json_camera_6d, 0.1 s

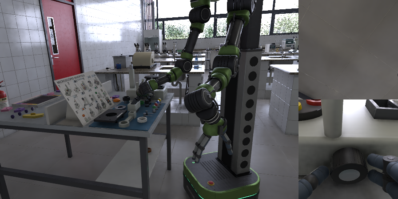R -7 -33 1608, 37 16 91, 93 -12 -36, 49, tips 0 -34 145, 12 33 146, -12 33 146. L 247 211 777, 4 96 27, 97 -11 23, 126, tips 0 75 145, 12 -74 147, -12 -74 147. Base. Camera 438, -4 -96 -27
{"right": {"position": [-0.007, -0.033, 1.608], "rotation": [-0.052, -0.981, 0.188, 0.926, -0.117, -0.358], "gripper": 0.049, "thumb": [0.000, -0.034, 0.145], "index": [0.012, 0.033, 0.146], "middle": [-0.012, 0.033, 0.146]}, "left": {"position": [0.247, 0.211, 0.777], "rotation": [-0.253, -0.252, 0.934, 0.967, -0.107, 0.233], "gripper": 0.126, "thumb": [0.000, 0.075, 0.145], "index": [0.012, -0.074, 0.147], "middle": [-0.012, -0.074, 0.147]}, "base": [0.000, 0.000, 0.000]}

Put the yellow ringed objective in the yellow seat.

{"right": {"position": [-0.009, -0.034, 1.591], "rotation": [-0.025, -0.972, 0.233, 0.924, -0.112, -0.366], "gripper": 0.050, "thumb": [0.000, -0.033, 0.145], "index": [0.012, 0.032, 0.146], "middle": [-0.012, 0.033, 0.146]}, "left": {"position": [0.247, 0.211, 0.777], "rotation": [-0.253, -0.251, 0.934, 0.967, -0.108, 0.233], "gripper": 0.126, "thumb": [0.000, 0.075, 0.145], "index": [0.012, -0.074, 0.147], "middle": [-0.012, -0.074, 0.147]}, "base": [0.000, 0.000, 0.000]}
